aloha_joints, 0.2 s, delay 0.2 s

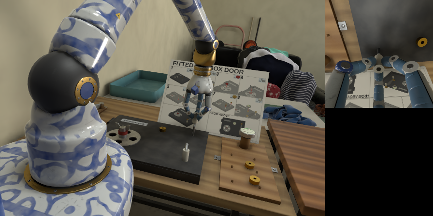R joints 15 36 -11 97 9 48 -85, 511 -193 107, 0 0 -100, 57 82 0, 13, tips 0 -14 146, 12 7 146, -14 8 146. Torso joints 569. Camera -272 -256 414, 91 22 -35, 27 -96 9
[0.265, 0.629, -0.190, 1.689, 0.152, 0.833, -1.483, 0.09, 0.000, -0.014, 0.146, 0.012, 0.007, 0.146, -0.014, 0.008, 0.146, 0.569]

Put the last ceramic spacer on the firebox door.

[0.272, 0.658, -0.183, 1.696, 0.157, 0.797, -1.489, 0.00, 0.000, -0.004, 0.141, -0.001, 0.001, 0.139, -0.001, 0.001, 0.139, 0.568]
